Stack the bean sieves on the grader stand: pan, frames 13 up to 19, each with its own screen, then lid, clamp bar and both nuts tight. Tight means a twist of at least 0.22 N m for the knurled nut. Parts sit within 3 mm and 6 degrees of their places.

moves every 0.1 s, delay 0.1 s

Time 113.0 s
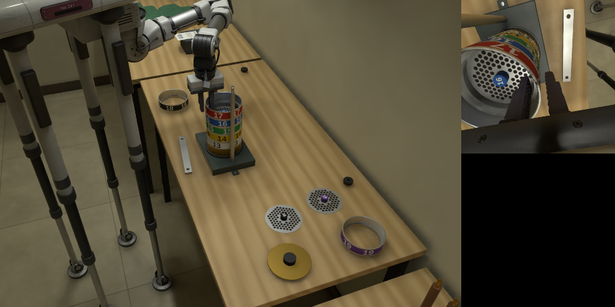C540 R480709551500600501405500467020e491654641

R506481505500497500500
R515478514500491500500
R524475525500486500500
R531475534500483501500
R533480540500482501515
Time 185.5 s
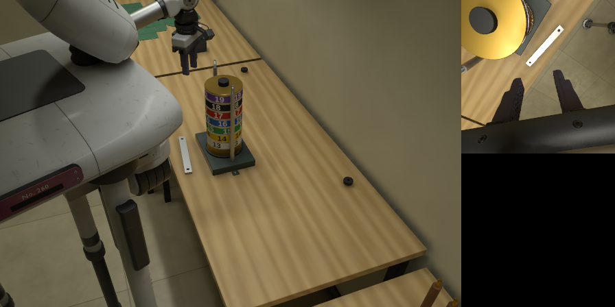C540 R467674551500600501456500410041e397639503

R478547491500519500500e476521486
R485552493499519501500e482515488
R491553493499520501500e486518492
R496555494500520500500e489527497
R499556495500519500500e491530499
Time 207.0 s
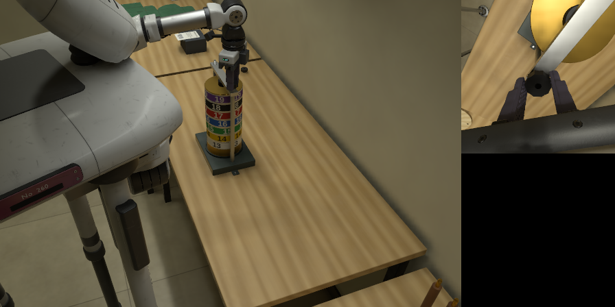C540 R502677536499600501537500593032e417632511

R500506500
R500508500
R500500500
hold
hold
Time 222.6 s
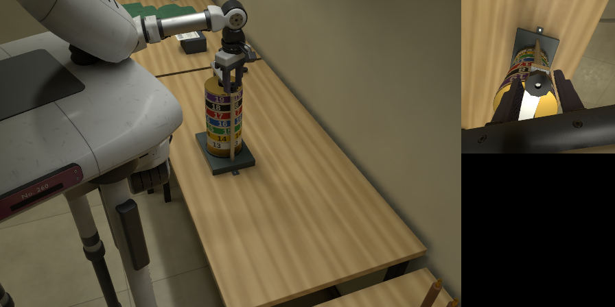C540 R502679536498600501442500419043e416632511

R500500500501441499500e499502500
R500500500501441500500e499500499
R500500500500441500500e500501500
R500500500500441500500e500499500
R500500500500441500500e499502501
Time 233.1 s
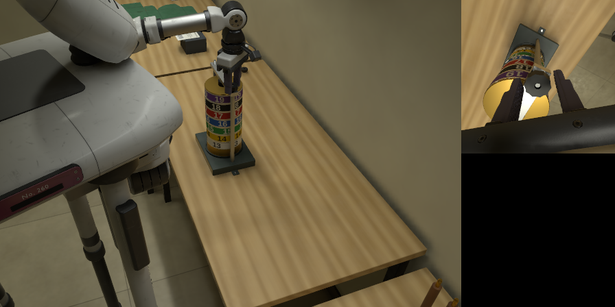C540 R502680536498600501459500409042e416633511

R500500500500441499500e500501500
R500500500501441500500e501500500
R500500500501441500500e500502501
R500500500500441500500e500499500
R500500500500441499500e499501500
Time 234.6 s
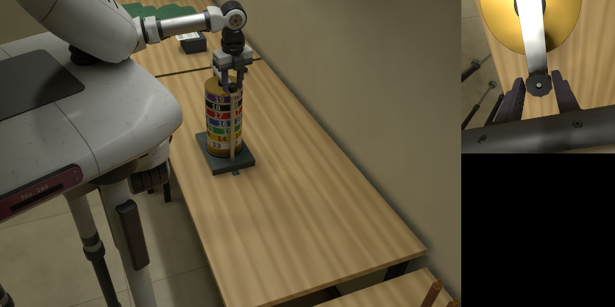C540 R502680536499600501592501539033e416633511

R499500500499557500500
R499500500499558501500
R499500500500558501500e502511505
R499500500500558500500e500505502
R499500500500558500500e499504501
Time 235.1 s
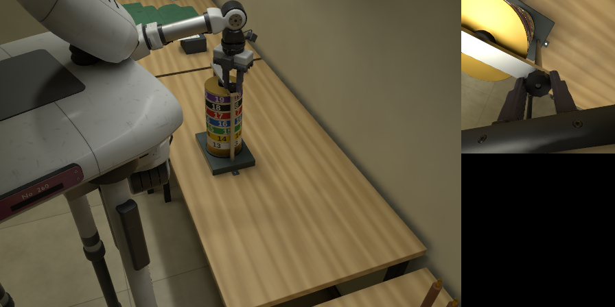C540 R503680536499600501582502443032e417641515

R499500500500558500500e499498499
R498500500500558500500
R498500500500558500500e499496498
R498500500500558501500e499499499
R498500500500557501500e500497499
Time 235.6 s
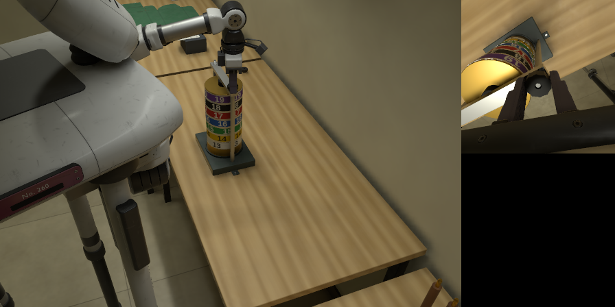C540 R503680536499600501494501400032e417642515

R499500500500547501500e500497499
R498500500500536501500
R498500500500530501500e501503501
R498500500499530501500
R498500500499530501500e500494498
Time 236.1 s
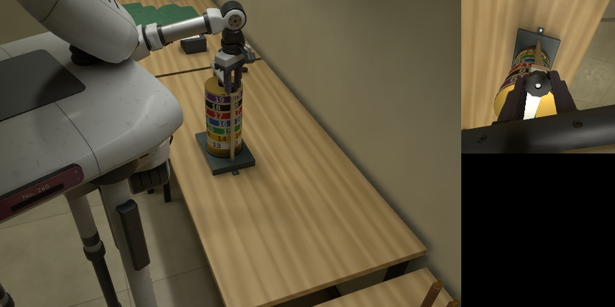C540 R503680536499600501429500430032e417642515

R499500500500530501500e499491497
R498500500500530501500
R500500500500490500500e501505502
hold
hold
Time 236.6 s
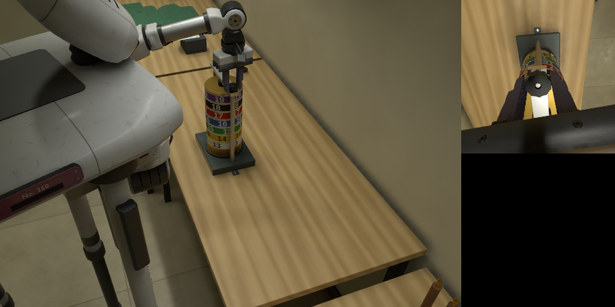C540 R503680536499600501416500445032e417642515

hold
hold
R500500500500504500500
R500500500500510500500
R500500500500515500500
R500500500500516500500e498497498
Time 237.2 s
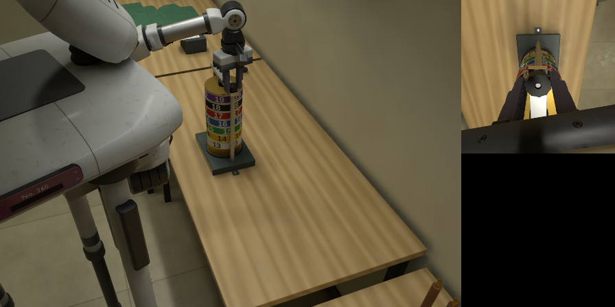C540 R503680536499600501414500450032e417642516

R500500500500512500500
hold
hold
R500500500500502500516
hold
hold
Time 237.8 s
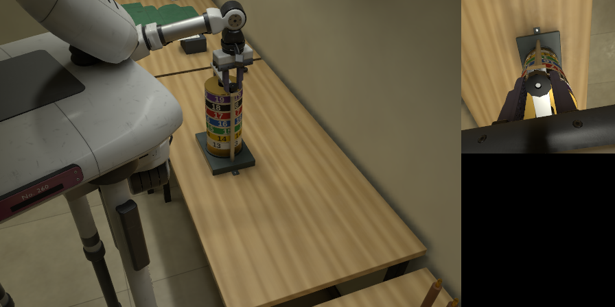C540 R503680536499600501409500459032e417641515

hold
hold
hold
R500498500
R500491499
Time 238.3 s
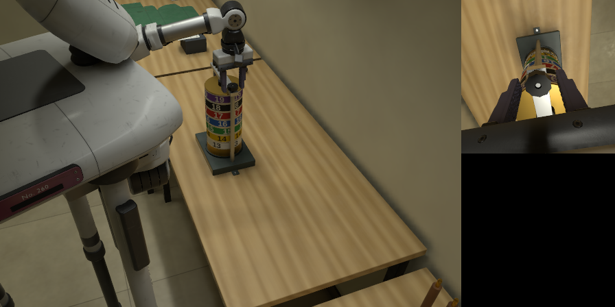C540 R503680536499600501408500460048e417642515

R500483500
R500481501500494500500
R500483502500487500500
R501487503500482500500
R501489503500481500500
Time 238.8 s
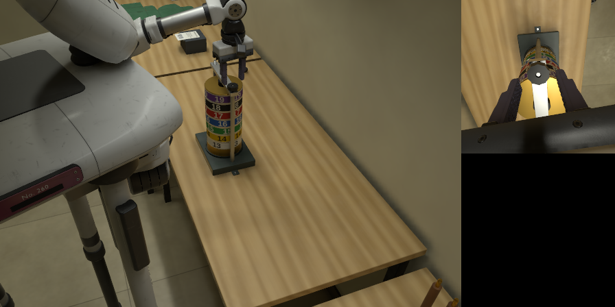C540 R503672536499600501413500450048e418638514

R502489504500480500500
R502489505500480500500
R503490505500479500500
R504491506500480500500
R506490508500480500500
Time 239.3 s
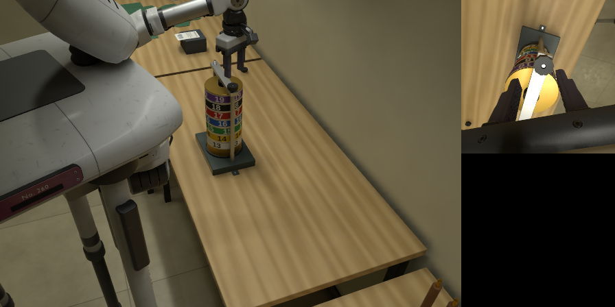C540 R504667539499600501437500422048e420632512

R507490510500480500500
R510490513500480500500
R514491518500480499500
R522495525500480500500
R528500532500480500500
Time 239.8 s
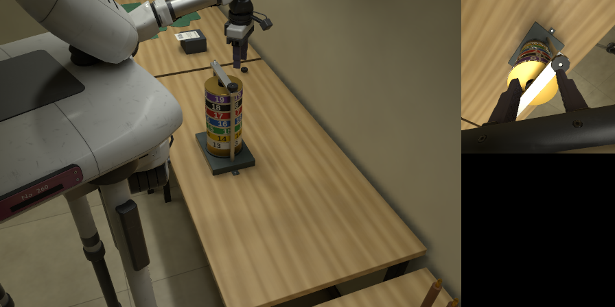C540 R509661546500600501468501405048e427627512

R530508532501481500500
R527514529501482500500
R520515520501486500500
R512512512501491500500
R505506505
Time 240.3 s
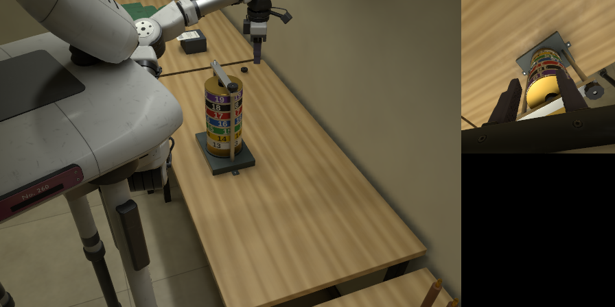C540 R522666559499600501498501400048e445628516

hold
R501500500500500499500
hold
R500500500500500500500
B501502500
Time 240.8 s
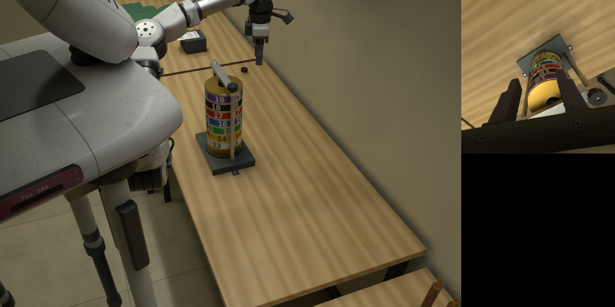C540 R523667560500600502500502400048e446629516

B503505500
B505509500
B507513500
B509516500
B511520500
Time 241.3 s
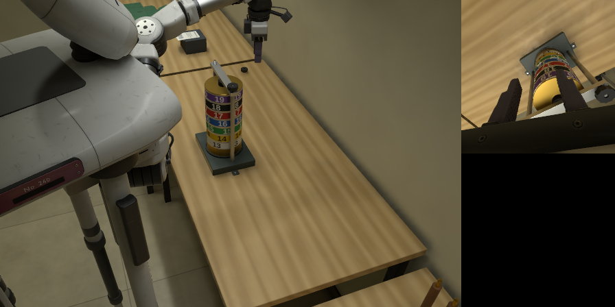C540 R522667564499600502500502400048e445629520

B513523501
B515527501
B516530500
B518533500
B519535500
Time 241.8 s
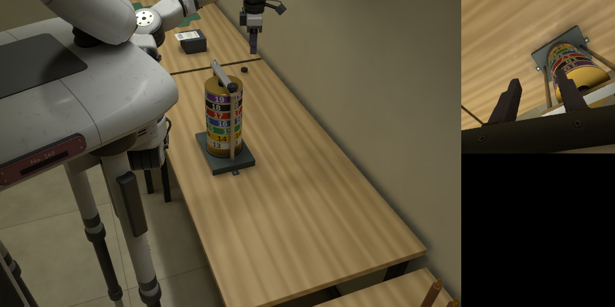C540 R519667579499600502500502400048e442629534

B521537501
B522539500
B523542500
B524544500
B525545501
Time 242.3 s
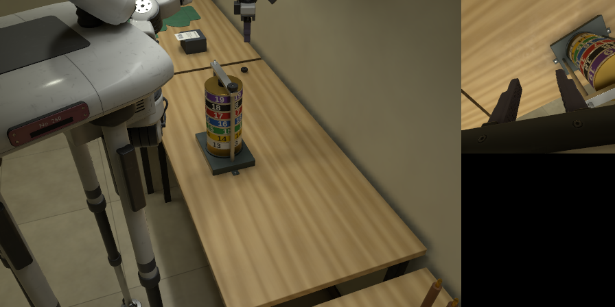C540 R515667602499600502500502400048e438629556

B525546501
B526546501
B526547500
B526547500
B526547500
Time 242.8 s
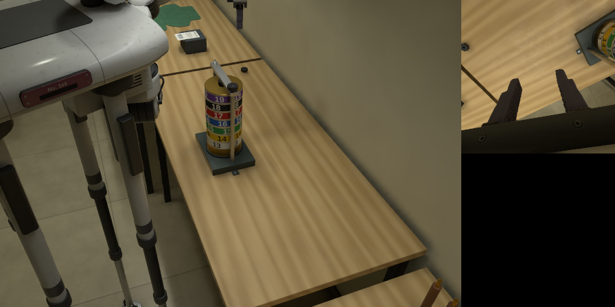C540 R509667629499600502501502400048e433629583

B526547501
B526546501
B525545501
B524544500
B523542500
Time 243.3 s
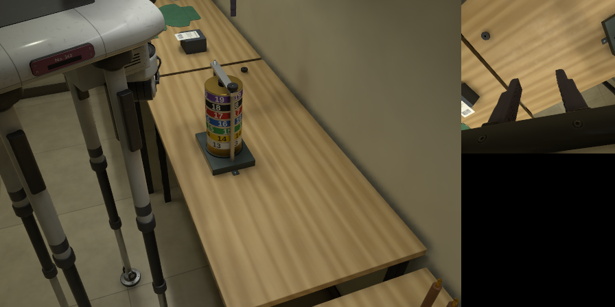C540 R504667656499600502501502400048e427629610

B522540500
B521538501
B520536501
B518533500
B517530500
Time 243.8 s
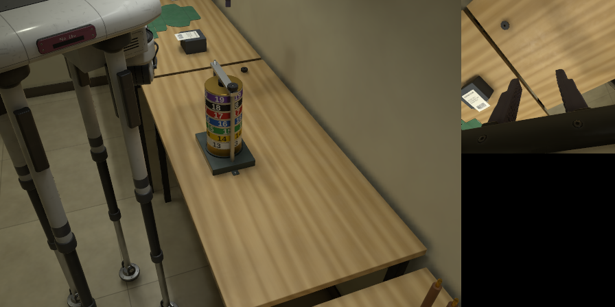C540 R499667679499600502501502400048e423629633

B515527500
B513524501
B511521500
B510517500
B508513500
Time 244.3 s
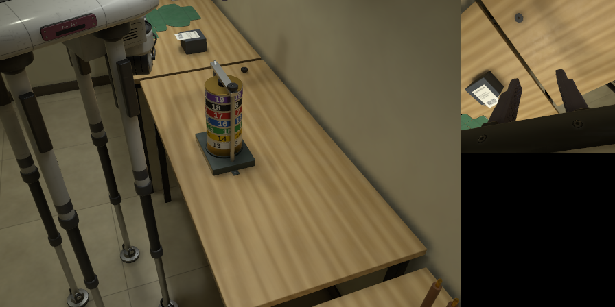C540 R496667693499600502501502400048e420629648

B505510500
B503506500
hold
hold
hold
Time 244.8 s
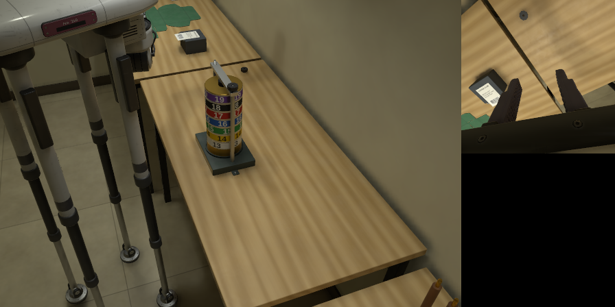C540 R495667697499600502501502400048e419629653

hold
hold
hold
hold
R504506503500496500500
R510513507500492500500
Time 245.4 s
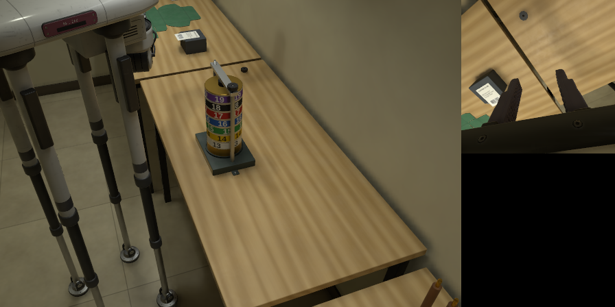C540 R495667697499600502501502400048e419629653

R516524512500487500500
R520533514500483500500
R521540513500480500500
R520543512500480500500
R519546510500480500500
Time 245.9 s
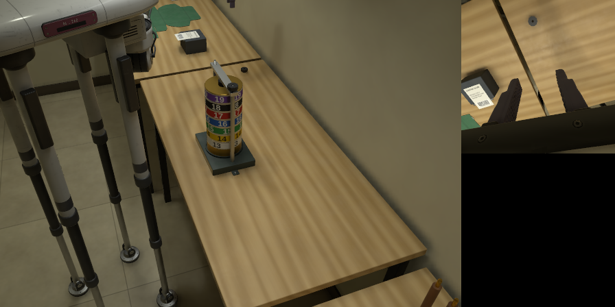C540 R503680702499600502525502403048e427635656

R518548508500480500500
R517551507501480500500
R516552505501480500500
R514553504501480499500
R513554503500480499500
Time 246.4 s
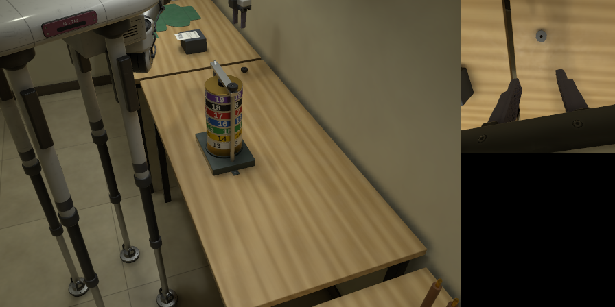C540 R512705706499600502558502418048e436647659

R510555502500480500500
R510555501500480500500
R507554501501481500500
R506550500501483500500
R503538499500487500500
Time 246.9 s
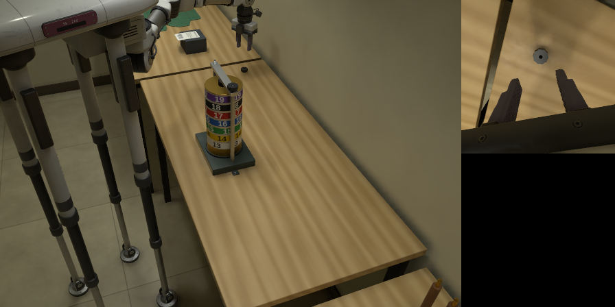C540 R518733707499600502582502443048e442661660

R502524499500491500500
R501511500
hold
hold
hold
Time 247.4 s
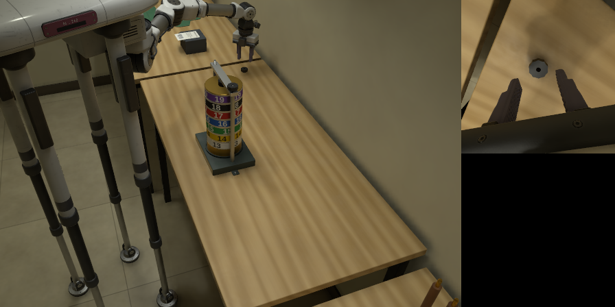C540 R519745707499600502589502455048e444667660

hold
R499509499500499499500
R498518498
R498525498
R500525498
R500522499
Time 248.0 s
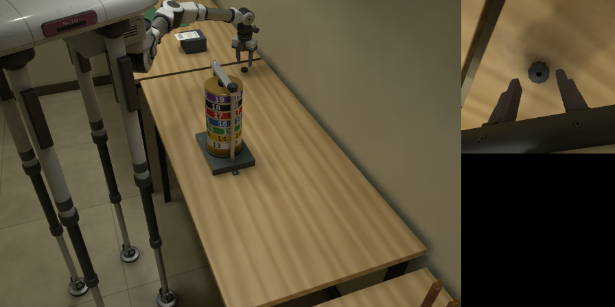C540 R518752707500600502590501456048e443670660

R500517500
R500511500
R500507500
R500504500
hold
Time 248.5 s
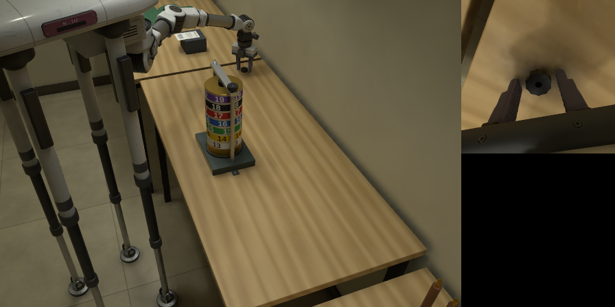C540 R518759706500600502590501456048e445675659

hold
R500499500500500500460
R500499500500500500460
R500500500500500500460
R500500500500500500460
R500500500500500500467
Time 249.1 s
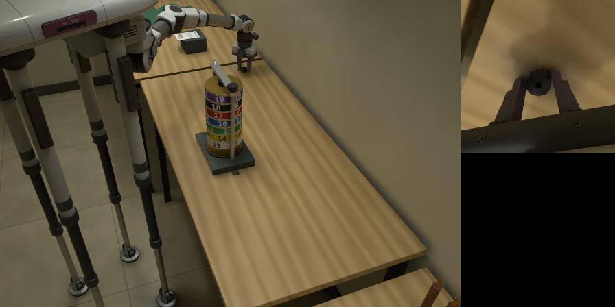C540 R518759706500600502590501456033e445675659

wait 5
R500496500
R500490498
R498483490500499500500
R495478479500497500500
R493471468500495500500
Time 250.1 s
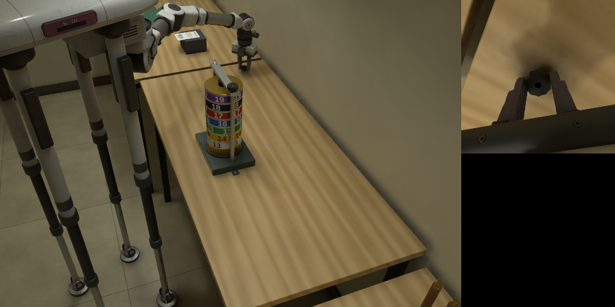C540 R518755705500600502590501456032e443672660

R491466461499494500500
R490464457499494501500
R490464455499494501500
R491464454499494500500
R490464455499493500500
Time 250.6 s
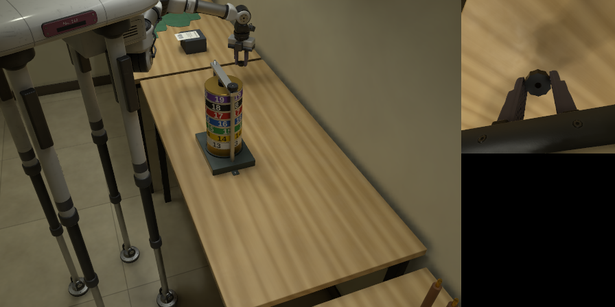C540 R513739685500600502594501465032e429657661

R490465455499493500500
R491465455500493501500
R491465454500494501500
R490465454499494500500e485486495
R490465454499494500500e485494497
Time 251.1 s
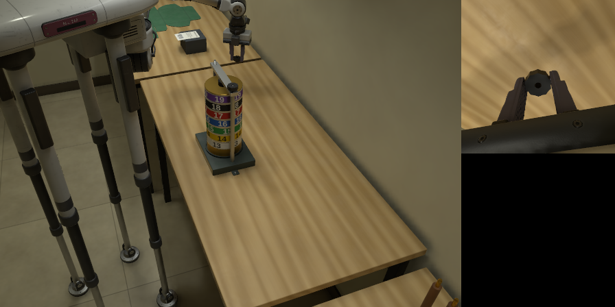C540 R508721662500600502597501477032e420641658

R491465455499494500500e488501499
R491465455499495501500e492497498
R491465454499496501500e495503501
R490465454e498496499
R490466454e501491497
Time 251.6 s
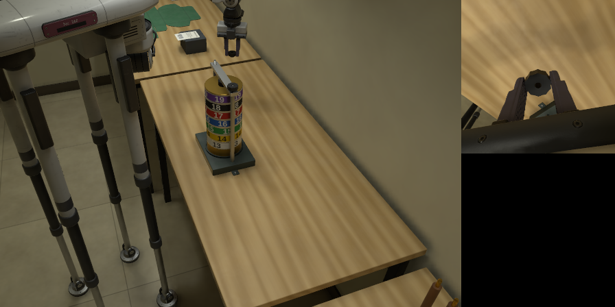C540 R502704639500600501599501486032e414639657

R490466454e505496499
R491466454e508496500
R491466454e510488497
R490466453e512481494
R490468451e519490497
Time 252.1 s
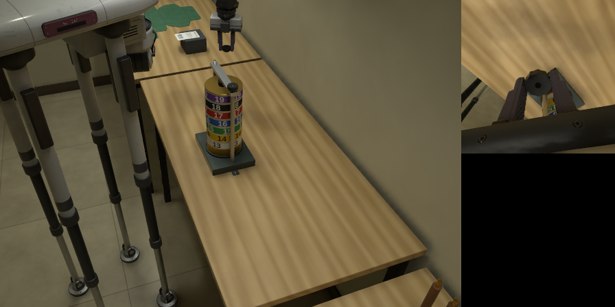C540 R497686615500600501599501487032e417635656

R489470451e522491497
R489475450e524487494
R488480447e531491495
R488488446e534491493
R490495450e536493493
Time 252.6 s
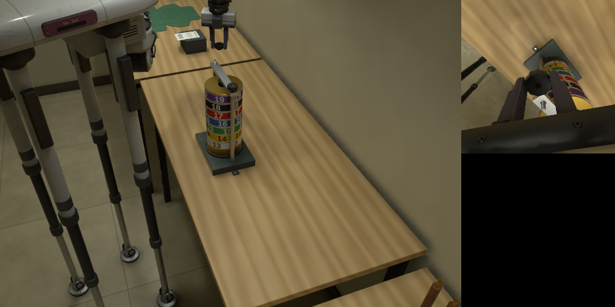C540 R491673590500600502599501487032e428628653

R492499463e533499495
R495501475e524502497
R498501488
hold
hold
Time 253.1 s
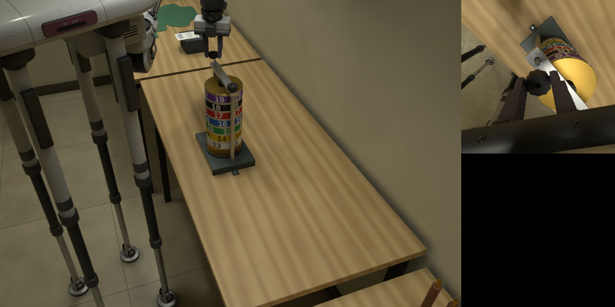C540 R487672573499600501599501487032e441627650

hold
hold
R500500502
R501501504
R501502505
R501502505
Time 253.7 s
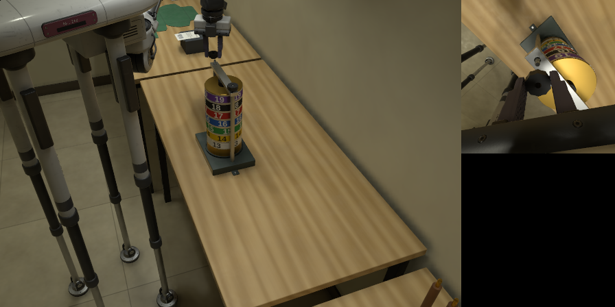C540 R487672574499600501599501487032e441627650

R501502505
R501503505
R501504505
R501504504
R501504503
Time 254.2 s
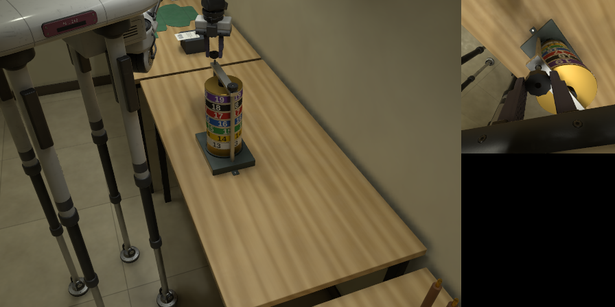C540 R487673576499600501599501487032e439629651

R501505501
R500506500
R500506500500500499500
R500506500
R500506500
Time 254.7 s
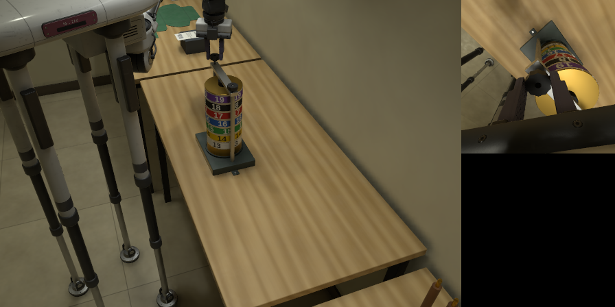C540 R488676577500600501599500487032e439630652

R500506500
R500506500
R500506500
R500507500
R500500500
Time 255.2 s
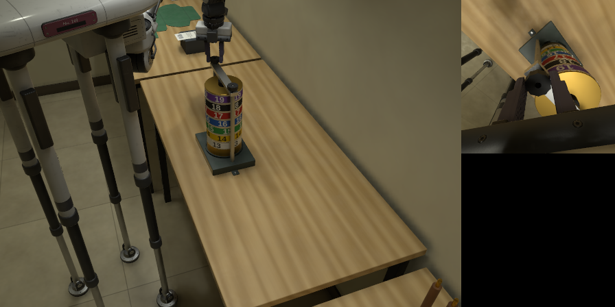C540 R488678577500600501599500487032e439631652

hold
hold
hold
hold
hold
R500500500500508501500
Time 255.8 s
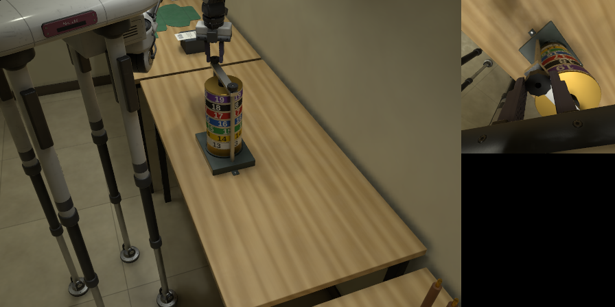C540 R488678577500600501599500487032e439631652

R499500500500518501500
R499500500500534501500
R499501501500547501500
R499501501500554501500e516521504
R499501501501555501500e506507501
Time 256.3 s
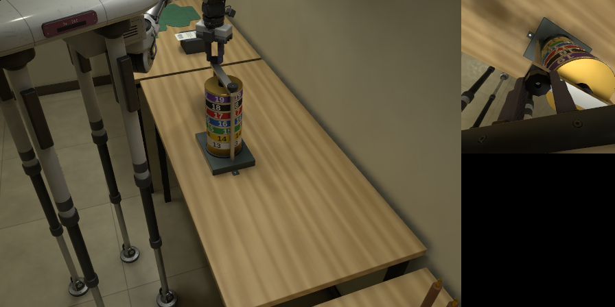C540 R488678577500600501584500446032e444638654

R499501501501556501500e501500500
R499501501501556501500e503502500
R499501501501556501500e500499500
R499501501501556501500e499498500
R499501501501555501500e499496499
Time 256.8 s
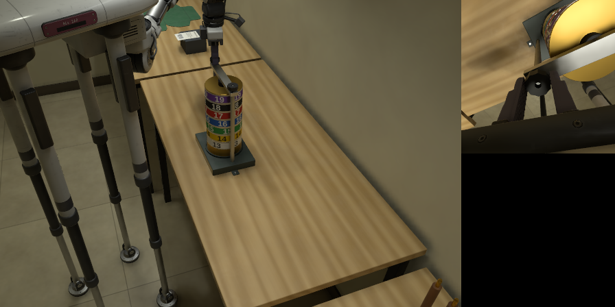C540 R488678577500600500502500400032e446641655

R499501501501555501500e500498500
R499501501501556500500e502502500
R499501501501556500500e500499500
R499501501501556500500e498497500
R500501501501556500500e498497500
